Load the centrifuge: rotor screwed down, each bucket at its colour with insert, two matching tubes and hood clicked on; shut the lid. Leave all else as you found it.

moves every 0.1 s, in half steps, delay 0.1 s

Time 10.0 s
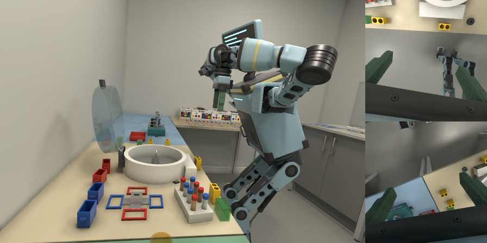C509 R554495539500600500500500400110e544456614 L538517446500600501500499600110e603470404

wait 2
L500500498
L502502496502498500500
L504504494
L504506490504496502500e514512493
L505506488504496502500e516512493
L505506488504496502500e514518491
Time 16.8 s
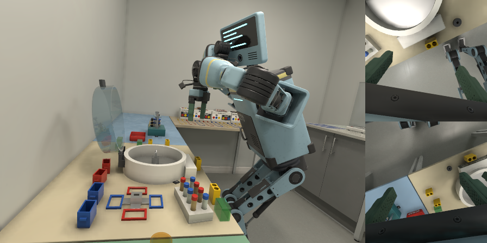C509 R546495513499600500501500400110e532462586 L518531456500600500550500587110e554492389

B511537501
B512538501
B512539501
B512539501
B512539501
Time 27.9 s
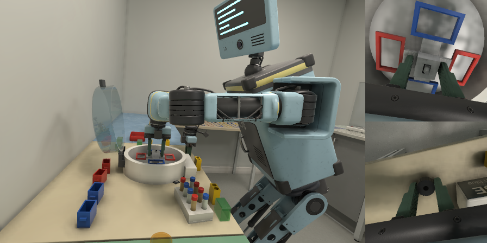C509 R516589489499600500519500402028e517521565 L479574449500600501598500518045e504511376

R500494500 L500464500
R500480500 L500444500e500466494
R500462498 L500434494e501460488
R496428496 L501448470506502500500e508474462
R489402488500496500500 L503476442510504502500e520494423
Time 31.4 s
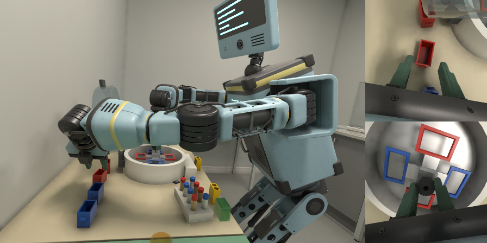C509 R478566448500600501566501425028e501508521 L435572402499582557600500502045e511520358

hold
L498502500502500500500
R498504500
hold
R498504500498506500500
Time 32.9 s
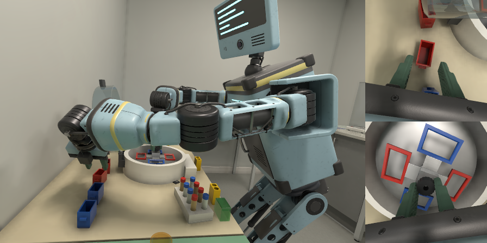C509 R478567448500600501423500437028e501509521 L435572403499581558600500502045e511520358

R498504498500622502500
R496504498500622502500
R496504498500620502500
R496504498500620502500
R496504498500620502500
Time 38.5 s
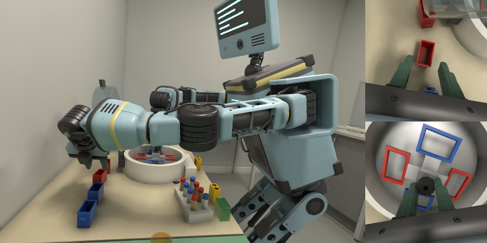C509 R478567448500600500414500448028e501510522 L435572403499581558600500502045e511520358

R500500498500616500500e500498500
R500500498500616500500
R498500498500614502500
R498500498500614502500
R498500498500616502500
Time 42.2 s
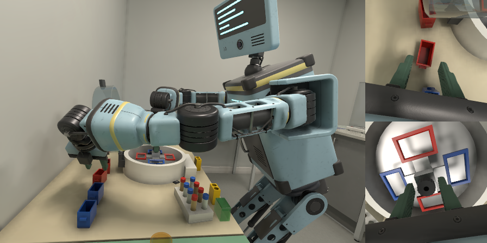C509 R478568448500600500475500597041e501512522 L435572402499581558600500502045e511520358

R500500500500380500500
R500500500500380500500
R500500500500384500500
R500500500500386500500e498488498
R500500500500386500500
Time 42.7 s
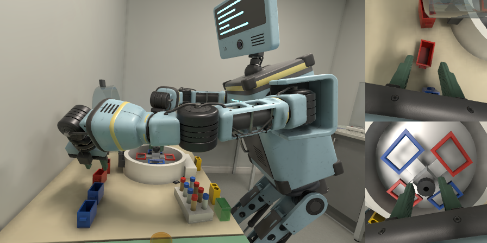C509 R478568448500600500402500521041e501511522 L435572402499581558600500502045e511520358

R500500500500386500500
R500498500500386498500
R500500500500388498500
R500500500500392500500
R500500500500412500500
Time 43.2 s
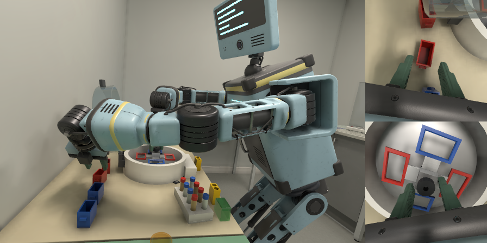C509 R479568448500600500433500425041e501509522 L435572402499581558600500502045e511520358

R500500500500452500500
R500500500500484500478
hold
hold
hold
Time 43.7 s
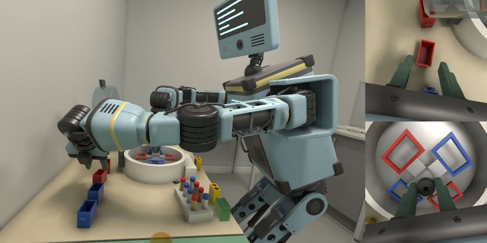C509 R479568448500600500470500405029e501509522 L435572402499581558600500502045e511520358

R498500498500512500500
R498500498500536500500
R500500500500562502500
R500500500500590502500
R500500500500608500500
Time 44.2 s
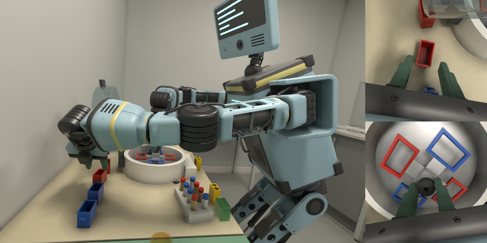C509 R479568448500600500447500415029e501509522 L435572403499581558600500502045e511520358

R500500500500614500500
R500500498500614500500
R500500500500616500500e500498498
R500500500500616500500
R500500500500616500500
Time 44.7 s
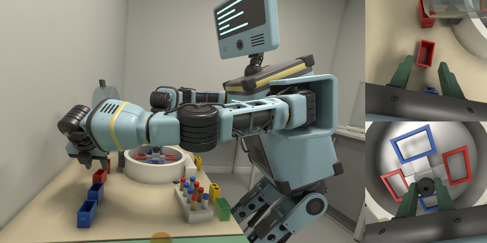C509 R479568448500600500400500503029e501510522 L435572402499581558600500502045e511520358

R500500500500614502500
R500500500500614502500
R500500500500616500500
R500500500500616500500
R500500500502614500500
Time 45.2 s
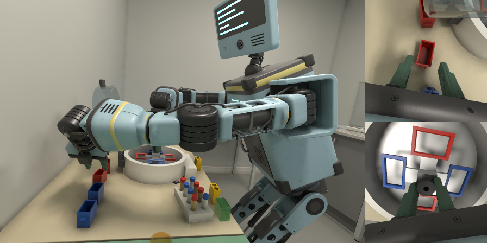C509 R478568448500600500454500589029e501512522 L435572402499581558600500502045e511520358

R500500500502614500500
R500500498500616500500
R500500498500616500500
R500500498502616500500e500500498
R500500498502614500500
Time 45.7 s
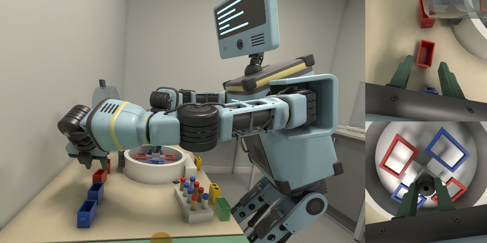C509 R478568448500600500565500576029e502514522 L435572403499581558600500502045e511520358

R500500498502606500500
R500500498500588500500
R500500498500562500500
R500500498500530500500
hold
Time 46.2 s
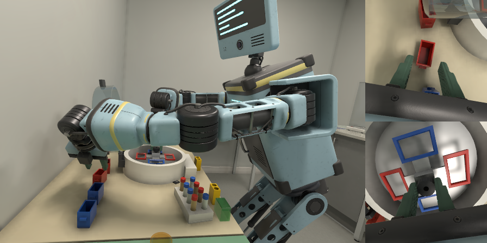C509 R479568448500600500599500511029e502515521 L435572402499581558600500502045e511520358

hold
R500500498500500500512
hold
hold
hold
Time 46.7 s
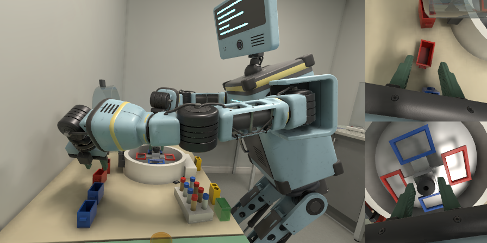C509 R479568448500600500600500507041e502515521 L435572402499581558600500502045e511520358

R500500502500496500500
R500500502500466500500
R500500500500426500500
R500500500500398500500
R500500500500386500500
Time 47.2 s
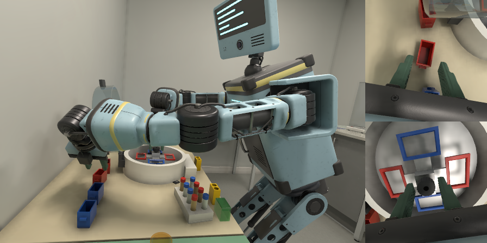C509 R478568448500600500591500542041e502514521 L435572402499581558600500502045e511520358

R500500500500382500500
R500500500500380500500
R500500500500380500500
R500500500500380498500
R500500500500380498500
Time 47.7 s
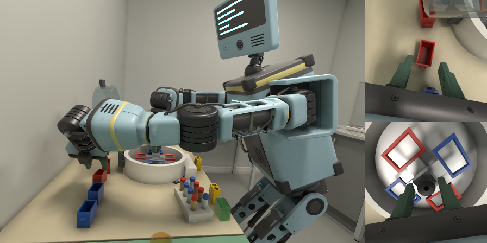C509 R479568448500600500503500600041e501512522 L435572402499581558600500502045e511520358

R500500500500380500500
R500500500500380500500
R500500500500380500500
R500500500500380500500
R500500500500380500500e500490502
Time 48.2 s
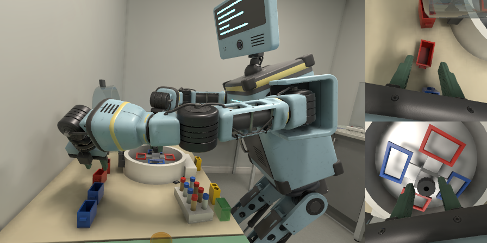C509 R479568448500600500412500547041e501511521 L435572402499581558600500502045e511520358

R498500500500380500500
R498500500500380500500
R500500500500380498500
R502500500500382498500
R500500500500388500500
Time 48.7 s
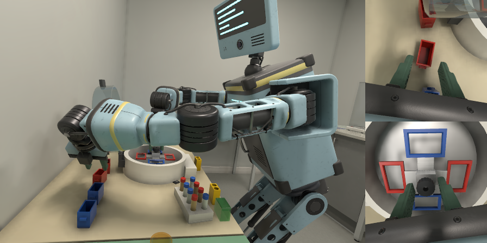C509 R478568448500600500419500441041e501510522 L435572402499581558600500502045e511520358

R500500500500396500500
R500500500500430500500
R500500500500472500479
hold
hold
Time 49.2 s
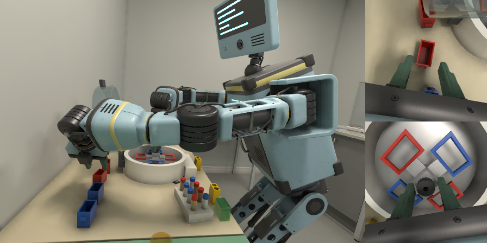C509 R479568448500600500469500405030e501509522 L435572402499581558600500502045e511520358

hold
R500500500500502500500
R500500500500522500500
R500500500500548500500
R500500500500576500500
R500500500500600500500
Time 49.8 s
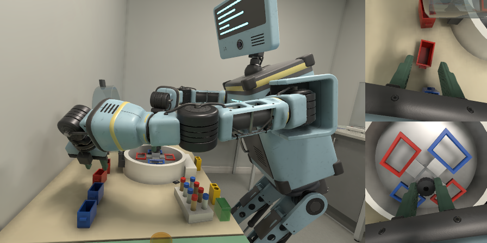C509 R479568448500600500453500412029e501509522 L435572402499581558600500502045e511520358

R500500500500612500500e500498500
R500500500500614500500
R500500500500614500500
R500500500500616500500
R500500500500616500500
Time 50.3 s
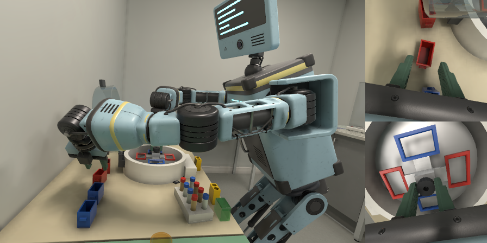C509 R479568448500600500400500502029e501510522 L435572402499581558600500502045e511520358

R500500500500616502500
R500500500500614502500
R500500500500614500500
R500500500500616500500
R500500500500616500500
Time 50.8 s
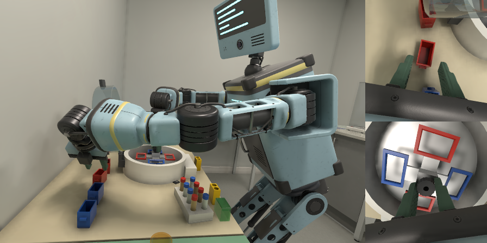C509 R479568448500600500445500583029e501512522 L435572402499581558600500502045e511520358

R500500500500616500500e500500500
R500500500502614500500
R500500500502614500500
R500500500500616500500
R500500500500616500500
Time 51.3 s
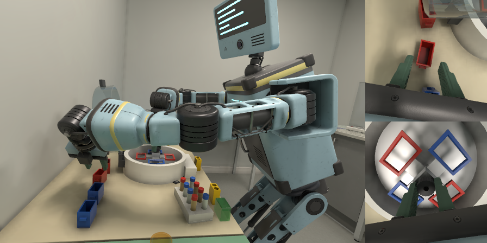C509 R479568448500600500547500588029e502513522 L435572402499581558600500502045e511520358

R500500500502614500500
R500500500502598500500
R500500500500576500500
R500500500500544500500
R500500500500518500500
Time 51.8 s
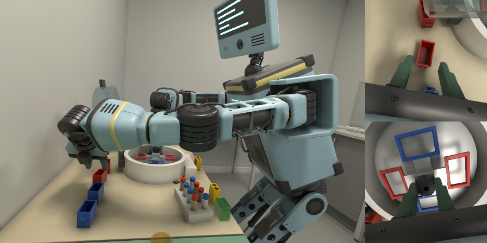C509 R479568448500600500599500515029e502515522 L435572402499581558600500502045e511520358

hold
hold
R500500500500498500512
hold
hold
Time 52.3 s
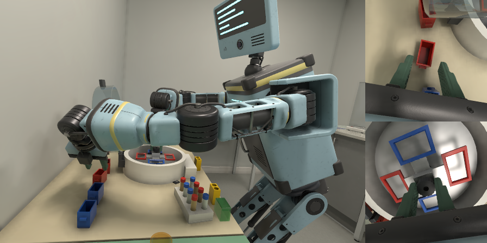C509 R479568448500600500600500507036e502515522 L435572402499581558600500502045e511520358

hold
R500500500500498500500
R500500500500466500500
R500500500500426500500
R500500500500398500500
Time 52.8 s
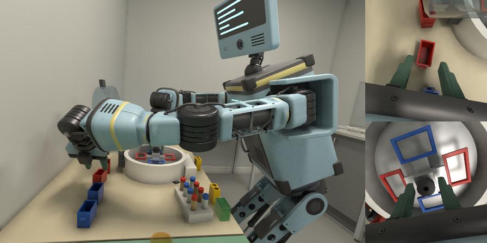C509 R479568448500600500597500525041e502515522 L435572402499581558600500502045e511520358

R500500500500386500500
R500500500500382500500
R500500500500380500500
R500500500500380500500
R500500500500380500500
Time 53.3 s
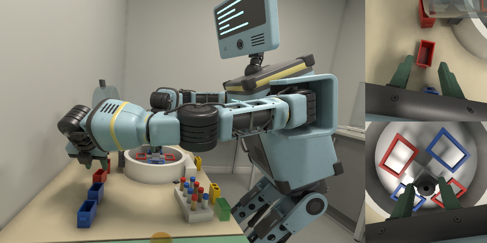C509 R479568448500600500535500594041e502513522 L435572402499581558600500502045e511520358

R500500500500380500500
R500500500500380500500
R500500500500380500500
R500500500500380500500
R500500500500380500500e498486498
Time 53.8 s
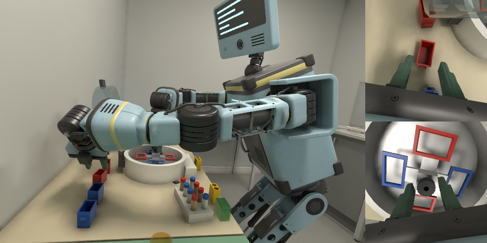C509 R479568448500600500424500565041e501511522 L435572402499581558600500502045e511520358

R500500500500380500500
R498498500500380500500
R500500500500380498500
R500500500500380498500
R500500500500382500500
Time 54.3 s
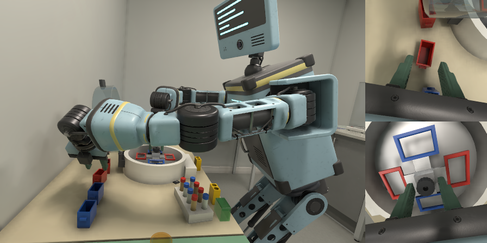C509 R478568448500600500408500460041e501509522 L435572402499581558600500502045e511520358

R500500500500386500500
R500500500500396500500
R500500500500432500500
R500500500500472500479
hold
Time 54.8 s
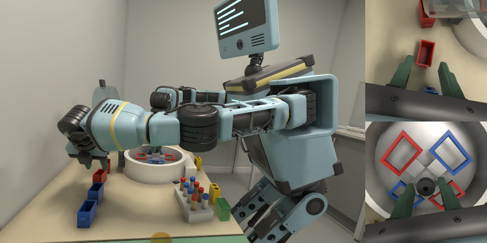C509 R479568448500600500469500405041e501509522 L435572402499581558600500502045e511520358

hold
hold
R500500498500502500500
R500500498500522500500
R500500498500548500500
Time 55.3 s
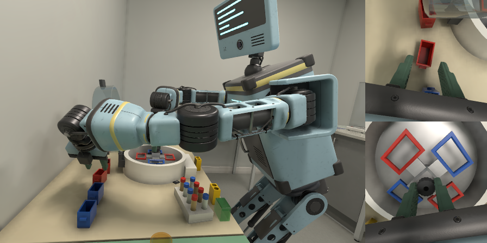C509 R479568448500600500464500407028e501509522 L435572403499581558600500502045e511520358

R500500498500578500500
R500500498500600500500
R500500498500612500500
R500500498500616500500
R500500498500616500500
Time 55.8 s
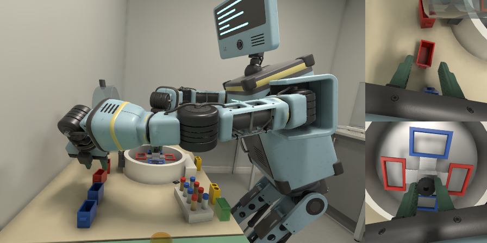C509 R479568448500600500405500470028e501510522 L435572403499581558600500502045e511520358

R500500498500616500500e500496498
R500500498500616500500
R500500498500616500500
R500500498502616500500
R500500498502616500500
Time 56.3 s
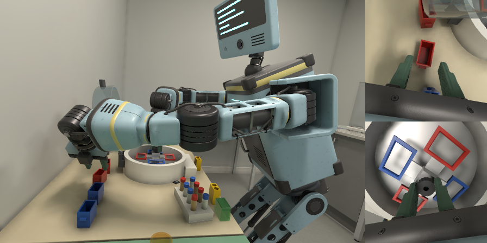C509 R479568448500600500421500561028e501510522 L435572403499581558600500502045e511520358

R500500498500616502500
R500500498500616502500
R500500498500616500500
R500500498500616500500
R500500498502614500500
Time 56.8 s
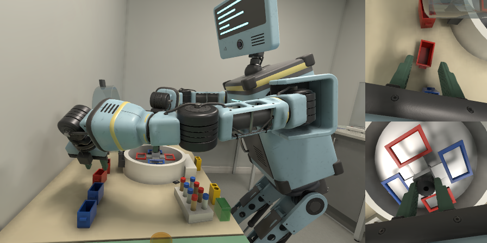C509 R479568448500600500527500596028e502513522 L435572403499581558600500502045e511520358

R500500500500614500500
R500500500500616500500
R500500500502614500500
R500500498500598500500
R500500498500576500500
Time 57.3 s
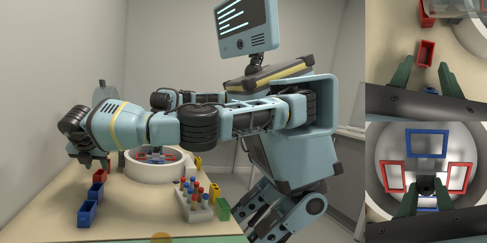C509 R479568448500600500594500535028e502515522 L435572402499581558600500502045e511520358

R500500500500546500500
hold
hold
R500500500500500500513
hold
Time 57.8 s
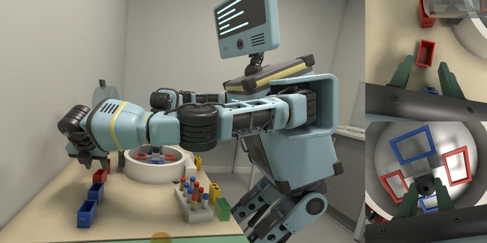C509 R479568448500600500600500508037e502515522 L435572402499581558600500502045e511520358

hold
hold
R500500500500496500500
R500500500500466500500e498490498
R500500498500426500500
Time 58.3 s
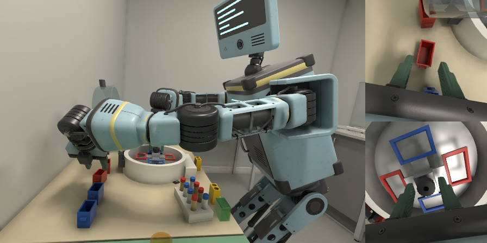C509 R479568448500600500599500511041e502515522 L435572402499581558600500502045e511520358

R498500500500398500500
R500500500500386500500
R500500500500382500500
R500500500500380500500
R500500500500380500500
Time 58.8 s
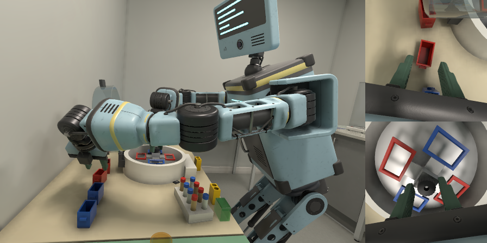C509 R478568448500600500546500589041e502513521 L435572402499581558600500502045e511520358

R500500500500380500500
R500500500500380500500
R500500500500382500500
R500500500500382500500
R500500500500380500500
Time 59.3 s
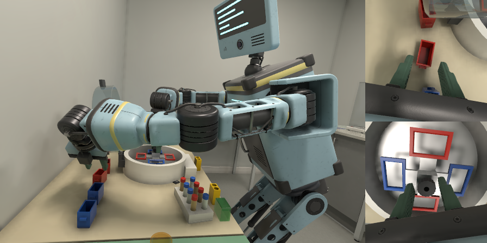C509 R478568448499600500432500573041e501511521 L435572402499581558600500502045e511520358

R500500500500380500500
R500500500500380500500
R500500500500380500500
R500500500500380500500
R500500500502380498500
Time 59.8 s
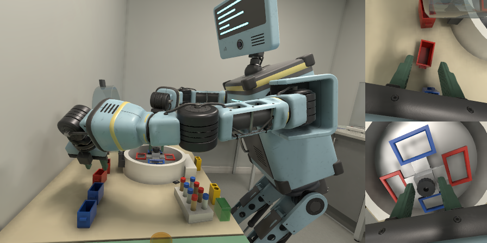C509 R479568448499600500404499471041e501510522 L435572402499581558600500502045e511520358

R500500500502382498500
R500500500500388500500
R500500500498396500500
R500500502500430500500
R500500500500472500478
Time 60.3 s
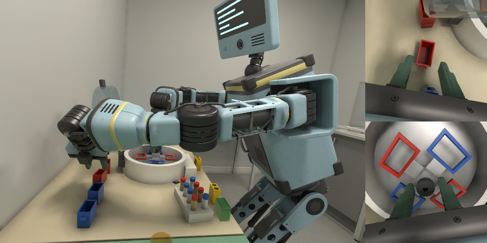C509 R478568448499600500467500406041e501510522 L435572402499581558600500502045e511520358

hold
hold
hold
R500500498500502500500
R500500498500522500500
R500500498500548500500e500494500
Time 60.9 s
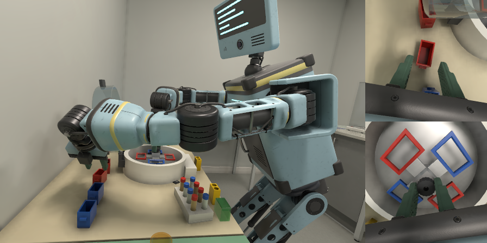C509 R479568448499600500467500406029e501510522 L435572403499581558600500502045e511520358

R500500498500578500500
R500500498500602500500
R500500498500612500500
R500500498500614500500
R500500498500616500500
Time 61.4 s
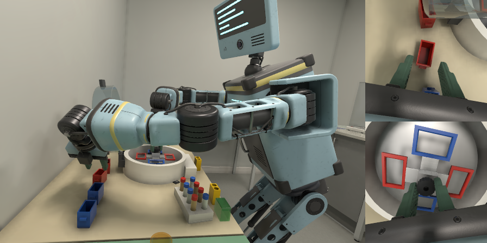C509 R479568448500600500413500451029e501509521 L435572403499581558600500502045e511520358

R500500498500618500500
R500500498500616502500
R500500498500616502500
R498500498500616500500
R498500498500616502500
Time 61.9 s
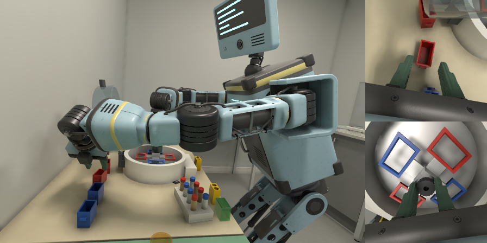C509 R479568448500600500422500562029e501512521 L435572402499581558600500502045e511520358

R498500498500616502500e500498500
R500500500500616500500
R500500500500618500500
R500500500500618502500
R500500498500618502500
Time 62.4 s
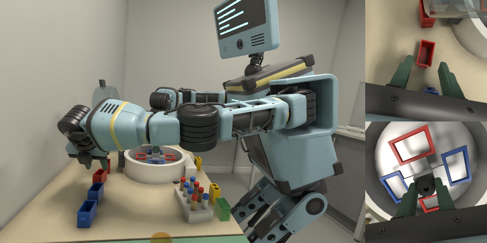C509 R478568448500600500516500599030e501512522 L435572402499581558600500502045e511520358

R502500498500618500500
R500500498500620500500
R498500500500616500500
R498500500500600500500
R500500500500580500500
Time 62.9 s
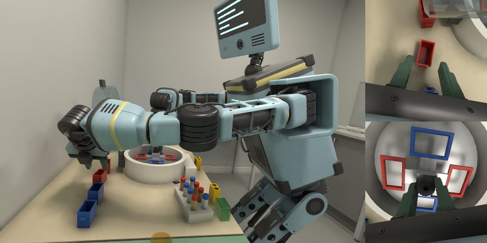C509 R479568448500600500590500544030e502514521 L435572402499581558600500502045e511520358

R500500500500546500500
R500500500500520500500
hold
hold
L499512512
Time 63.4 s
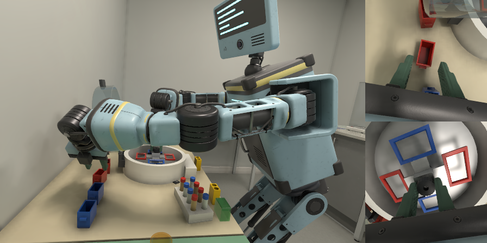C509 R479568448500600500600500508029e502515521 L435572402499581558600500502045e511520358

L499528524
L499540532
L497542532500502502500
L499532524
R500500500500504500512 L499516512498500502480
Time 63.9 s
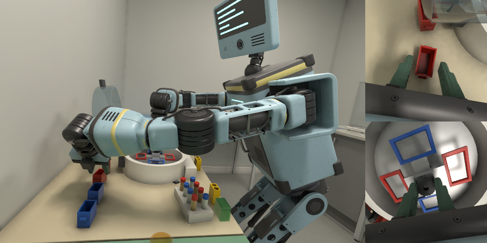C509 R479568448500600500600500508029e502515521 L435580409500581558600500500045e510525364

hold
hold
L500500500
R500498500
R500486500 L500500500500500498495
